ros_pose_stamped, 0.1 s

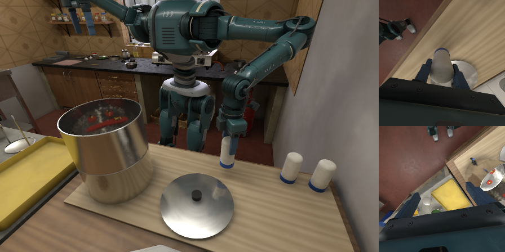R 405 -99 475, 0 0 -100, 0 100 0, 110. L 273 483 142, 0 1 -100, 57 82 1, 47. Base. Camera 730 724 542, -62 -57 -53, -67 74 -2
right_pose: {position: {x: 0.4049, y: -0.0986, z: 0.4752}, orientation: {x: 0.001, y: 1.000, z: 0.000, w: 0.000}}
right_gripper: {position: 0.1100}
left_pose: {position: {x: 0.2731, y: 0.4833, z: 0.1421}, orientation: {x: -0.301, y: -0.954, z: -0.003, w: 0.000}}
left_gripper: {position: 0.0470}
base: {forward: 0.0000, left: 0.0000, turn_left: 0.000}

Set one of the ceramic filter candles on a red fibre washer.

right_pose: {position: {x: 0.4048, y: -0.0987, z: 0.4751}, orientation: {x: 0.001, y: 1.000, z: 0.000, w: 0.000}}
left_pose: {position: {x: 0.2838, y: 0.4748, z: 0.2001}, orientation: {x: -0.212, y: -0.977, z: -0.003, w: 0.001}}
left_gripper: {position: 0.0361}
base: {forward: -0.0001, left: 0.0000, turn_left: 0.000}
